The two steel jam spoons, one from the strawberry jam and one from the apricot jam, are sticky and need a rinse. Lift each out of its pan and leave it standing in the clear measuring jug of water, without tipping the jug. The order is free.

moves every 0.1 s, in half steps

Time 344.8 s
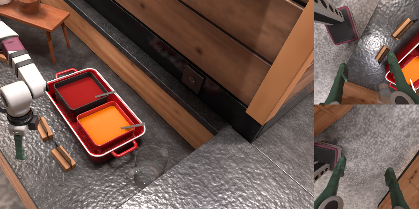C547 R467733172500600500495500400100e416685206 L429720396500600500505500600100e398645443

L500500500500500500460
L515500505500492496460
L538502512500478489460
L565502522499462482460
L587502531498450475460
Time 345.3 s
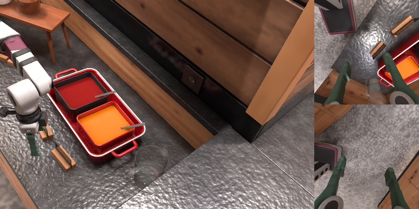C547 R467733172500600500495500400100e416685206 L437720399508600500489501599083e398646443

L598500536495442472460
L602496540491438470468
L600492546491434470500
L598492549489432471500
L596492551484432471500
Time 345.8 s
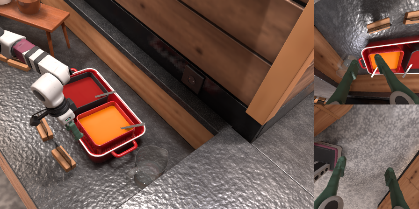C547 R467733172500600500495500400100e416685206 L464719411532595505437517576042e400657444

L591490553484432471500
L585490555482432472500
L579492554479434473500
L573494554478434475500
L568498554475432476500
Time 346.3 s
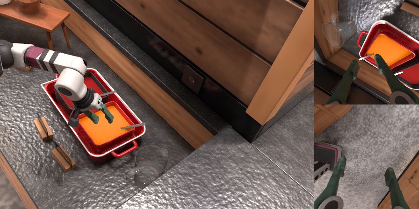C547 R467733172500600500495500400100e416685206 L489717427549586514413547513042e406669441

L562502553474432475500
L559504550473434477500
L556510546472436479500
L551516542469434480500
L548520536469434480500
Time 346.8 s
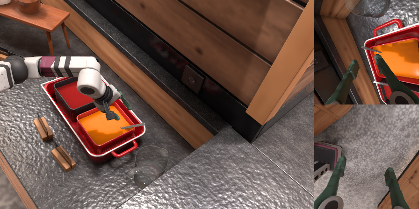C547 R467733172500600500495500400100e416685206 L504720439553582523436556448042e415679436

L546524531469434482500
L542532525466434483500
L538538517465436485500
L534540506466438487500
L531542498469440491500
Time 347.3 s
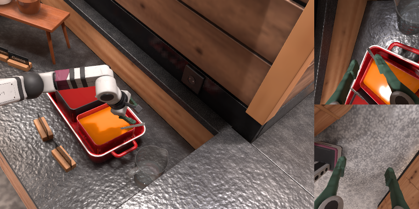C547 R467733172500600500495500400100e416685206 L515730444548583527488537408042e427686428

L527538494475448493500
L518528493481462494500
L509516493489478495500
hold
hold
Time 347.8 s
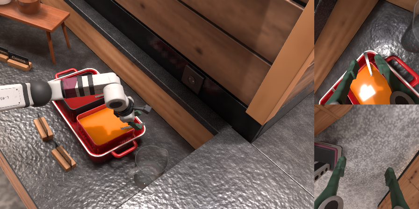C547 R467733172500600500495500400100e416685206 L518735443544585528512525404042e434688422

hold
L501504503
L509520508
L518536514
L521544516
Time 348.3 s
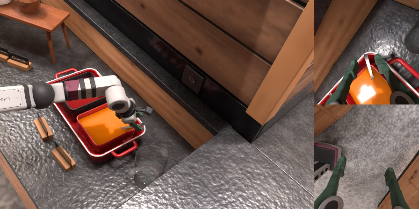C547 R467733172500600500495500400100e416685206 L521740445544585528512525404042e437688420

L521544516
L517536512
L511524509502498501500
L505512504
L502504501
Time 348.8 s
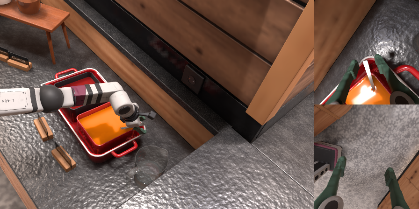C547 R468733172500600500495500400100e416685206 L524748447543586529513526404042e445685415

hold
L499500502501500498460
L499500502501500498460
L500500500500500500460
L500500500500500500460
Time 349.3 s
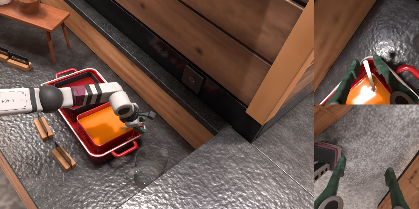C547 R467733172500600500495500400100e416685206 L524748447544585529513526404030e444685415

hold
hold
hold
hold
hold
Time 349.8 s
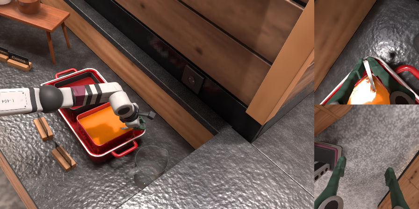C547 R468733172500600500495500400100e416685206 L524748447544585529513526404006e444685415

hold
hold
hold
hold
hold
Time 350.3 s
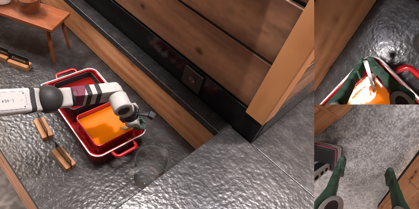C547 R467733172500600500495500400100e416685206 L524748447544585529513526404004e444685415

hold
L497494501497502497500
L496486500492504492500
L492482499489506491500
L490480498490508489500
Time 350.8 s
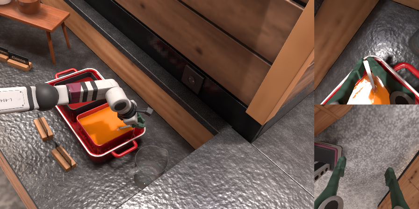C547 R467733172500600500495500400100e416685206 L523745447549584523511520403004e440687418

L487474499487510485500
L484466497482512481500
L481462498481514479500
L477460499482516477500
L475460498483518475500
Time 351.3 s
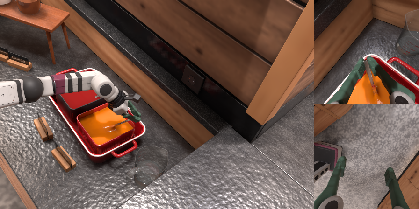C547 R468733172500600500495500400100e416685206 L518735447567575502501503400004e426689427

L474460495483518473500
L471460496485516474500
L469460497486516472500
L465458496489516471500
L461452494490516472500
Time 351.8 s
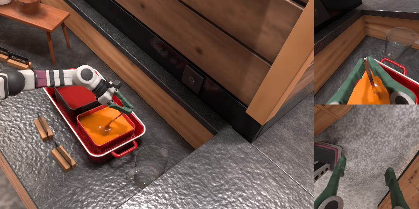C547 R468733172500600500495500400100e416685206 L509724446582554483484493402004e410690433

L460440491492520473500
L459428489492522473500
L457416488493522475500
L458410486495524476500
L462414488496522479500
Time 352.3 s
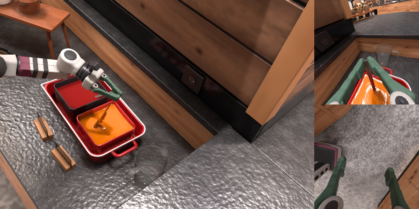C547 R467733172500600500495500400100e416685206 L497703443587533463463494407004e395681439

L465420491495520481500
L473438492496516485500
L482458496496510489500
L492478499499506493500
hold
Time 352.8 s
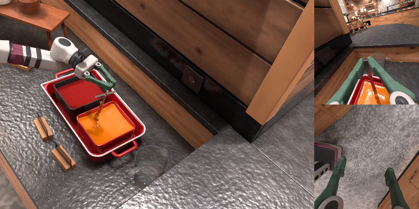C547 R467733172500600500495500400100e416685206 L492691442585523453453496412004e390670442

hold
hold
L498500499
hold
hold
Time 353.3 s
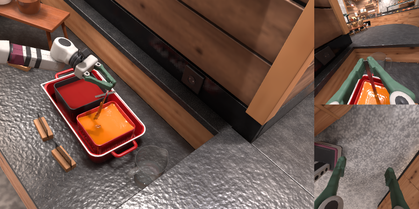C547 R467733172500600500495500400100e416685206 L492691442585523453453496412004e390670442

hold
hold
hold
hold
hold
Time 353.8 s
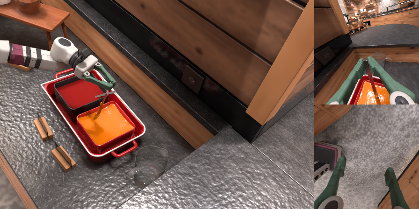C547 R467733172500600500495500400100e416685206 L492691442585523453453496412004e390670442

hold
hold
hold
hold
hold
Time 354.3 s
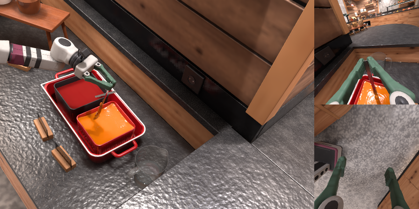C547 R467733172500600500495500400100e416685206 L492691442585523453453496412004e390670442

hold
hold
hold
hold
hold
